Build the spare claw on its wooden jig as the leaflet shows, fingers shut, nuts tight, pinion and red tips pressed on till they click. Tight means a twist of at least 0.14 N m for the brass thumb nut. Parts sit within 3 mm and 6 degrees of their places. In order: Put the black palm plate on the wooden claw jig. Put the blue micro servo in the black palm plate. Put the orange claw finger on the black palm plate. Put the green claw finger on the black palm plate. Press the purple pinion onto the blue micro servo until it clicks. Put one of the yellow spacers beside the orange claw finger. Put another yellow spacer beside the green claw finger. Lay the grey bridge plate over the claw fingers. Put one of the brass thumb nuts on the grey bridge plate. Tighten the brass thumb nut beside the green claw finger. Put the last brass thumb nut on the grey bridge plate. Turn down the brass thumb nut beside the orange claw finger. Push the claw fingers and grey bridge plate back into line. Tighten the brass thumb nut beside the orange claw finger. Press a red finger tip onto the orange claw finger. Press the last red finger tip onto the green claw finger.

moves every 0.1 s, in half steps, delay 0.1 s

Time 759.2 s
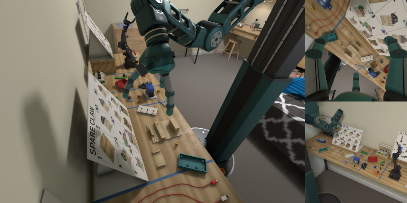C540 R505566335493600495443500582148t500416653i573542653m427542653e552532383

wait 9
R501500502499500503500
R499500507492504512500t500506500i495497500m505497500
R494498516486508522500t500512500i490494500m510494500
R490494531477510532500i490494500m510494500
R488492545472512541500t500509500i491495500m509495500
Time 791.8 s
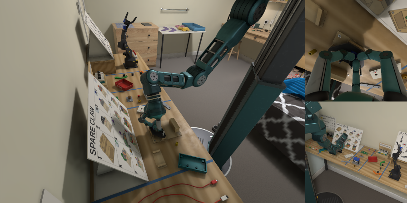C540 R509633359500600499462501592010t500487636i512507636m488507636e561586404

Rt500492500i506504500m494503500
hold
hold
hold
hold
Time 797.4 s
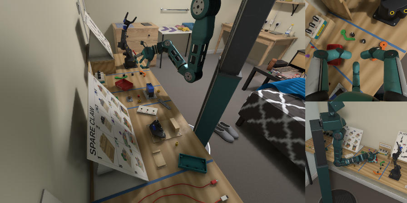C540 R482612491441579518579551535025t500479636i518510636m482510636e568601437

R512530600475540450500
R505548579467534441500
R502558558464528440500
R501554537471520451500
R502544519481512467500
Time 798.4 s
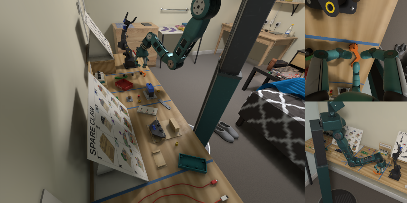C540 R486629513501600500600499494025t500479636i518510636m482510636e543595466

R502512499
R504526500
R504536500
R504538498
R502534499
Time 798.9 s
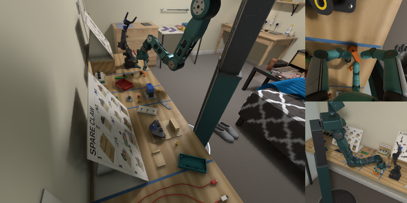C540 R487635513500600500600500494025t500479636i518510636m482510636e545596464

R500526500501500502500
R500516500
R500512500
R500506500
hold
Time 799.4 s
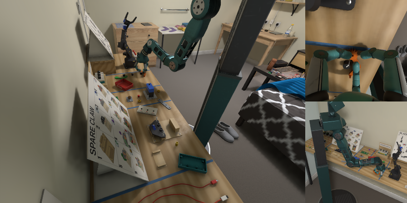C540 R487640513500600500600500494024t500479636i518510636m482510636e546596463

hold
R510502498t500500501m499500501
R520502495
R525502493
R527502492
R525502493
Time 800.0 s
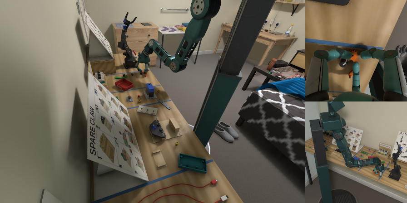C540 R490640513499600501600501494024t500480636i518510636m482510636e548597461

R524502494
hold
R506502499
Rt500499501
Rm499500501
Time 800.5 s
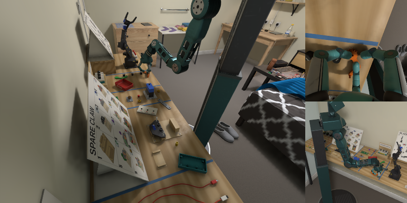C540 R494640511499600500600501494024t500480636i518510636m482510636e551598459

hold
R500498500
R500492500
R500488500
R500484500
R503468497503492501500t500500499m500500499
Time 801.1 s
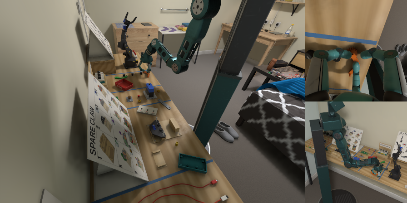C540 R495638511500600500600500494025t500479637i518510636m482511637e551598459

R508450490504482505500
R516460477504466505500
R526486466503452501500
R524500470498456496500
R517502479495466494500
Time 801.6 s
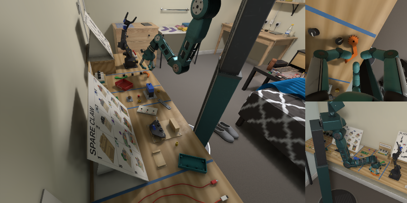C540 R499630506497600503597502522025t500479636i518510636m482511636e552599458

R508502490496480495500
R503502497497492497500
hold
hold
R499518498
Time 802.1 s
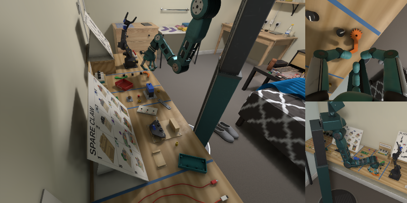C540 R501631504500600500594500534025t500479636i518510636m482511636e552598459

R499536498
R499544498499500498500
R499544498
R500534500
R500520500
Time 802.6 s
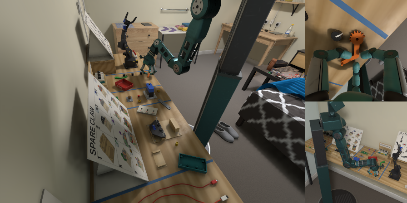C540 R500640503501600500594499534025t500479636i518510636m482511636e553599457

R500508500
hold
hold
Rt500505500i496498500m504498500
hold
hold
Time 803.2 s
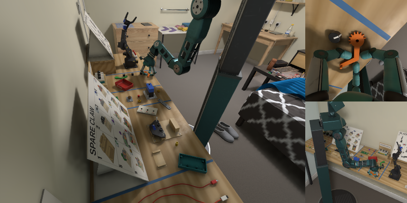C540 R500642504500600500594500534022t500481636i517510636m483510636e553599457

Rt500503500i496498500m504498500
Rt500503500i496498500m504498500
Rt500503500
Rt500500499i499499499m501499499
Rt500502498i496498497m504498497
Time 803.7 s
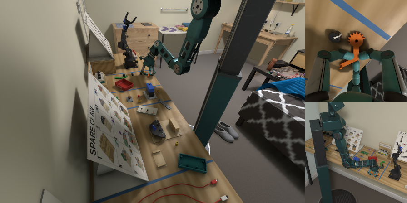C540 R500642504500600500594500534014t500485637i513508637m486508637e553599457

Rt500504496i493496494m507496494
Rt500505497
hold
Ri494496496
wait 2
R500494500
R500488500
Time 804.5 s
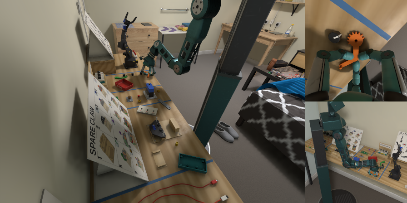C540 R500642504500600500594500534014t500484636i513507636m487508636e553599457

R500482500
R500474500501500502500
R497450493509494511500
R496424482521486523500
R496410458531474534500
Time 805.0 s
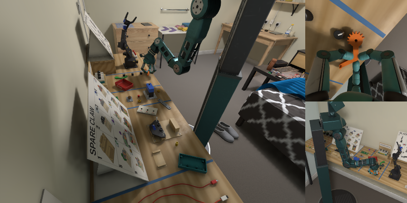C540 R500633503494600505593503537014t500484636i513507636m487507636e555600454

R495412436537464543500
R495436412534456542500
R498460393525450537500
R500478384508448527500
R502488383494450516500i494496496m506496496
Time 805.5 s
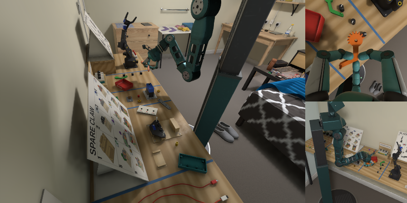C540 R498615481455587521568518571013t500484636i513507636m487507636e570600434

R504492382484450509500
R504492382480452505500
R506492381478452501500
R507494380477450497500t500506496i495495496m505495496
R509496380479452496500i495495496m505495496
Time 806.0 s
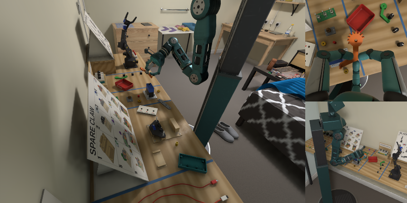C540 R499612452447584491534531589013t500484636i513507636m487507636e575599430

R509496380480454496500i495495496m505495496
R512498381484456494500i495495496m505495496
R516500381487460495500i495495496m505495496
R521504381492464493500i495495496m505495496
R526508383498468490500i495495496m505495496
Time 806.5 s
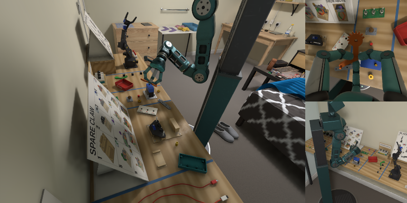C540 R502611419461583459498543590013t500484636i512507636m487507636e580599436

R530510387505474487500i495495496m505495496
R534510395513478485500i495495496m505495496
R536512400521482484500i495495496m505495496
R538516404529486482500i495495496m505495496
R543530406537490481500i495495496m505495496
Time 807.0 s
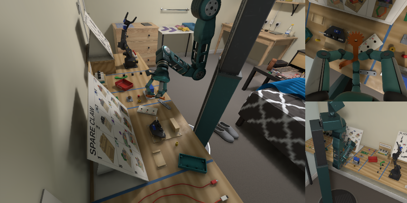C540 R511614390482590461483536592013t500484636i512507636m487507636e574600445

R545544410544492480500i495495496m505495496
R540546429540494482500i495495496m505495496
R529542452529496487500i495495496m505495496
R515528476516498493500i495495496m505495496
R507512490505500498500i495495496m504495496
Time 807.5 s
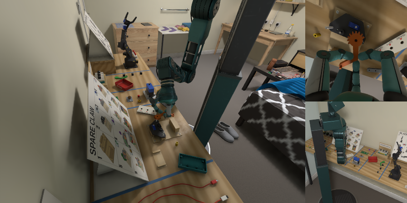C540 R522625370499600496479504598013t500484636i512507636m487507636e556600433

Ri495495496m504495496
R500500500500500500500i495495496m504495497
R500500500i495495496m504495497
Ri495495496m504495497
Ri496495496m504495496
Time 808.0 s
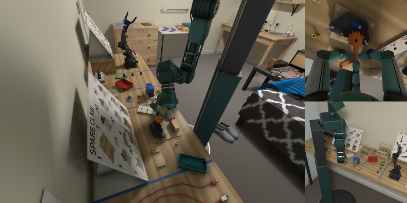C540 R523626369499600497479502598013t500484636i512507636m487507636e556600433

R503500501i496495496m504495496
R505502502503500501500i496495496m504495496
Ri496495496m504495497
R502504499i496494496m504495497
R500508500i496494496m504494497
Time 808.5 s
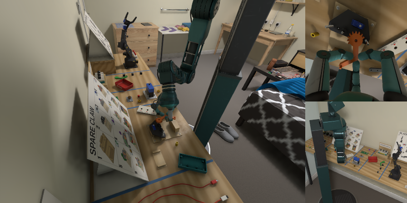C540 R524626369499600498479501598013t500484636i512507636m487507636e557600433

R500510500i496494496m504494497
R501510502i496494496m504494496
R501512502i496494496m504494496
R500512500i496494496m504494496
R499510498i496494496m504494496
